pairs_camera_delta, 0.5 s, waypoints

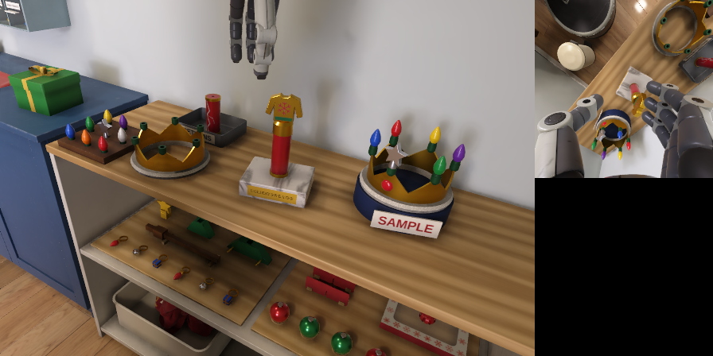R -18 -212 667, -6 85 53, -18 -53 83, 70, tips 0 -47 176, 30 46 178, 0 46 178, -30 46 178. Camera 1287, 6 -85 -53

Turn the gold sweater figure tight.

done
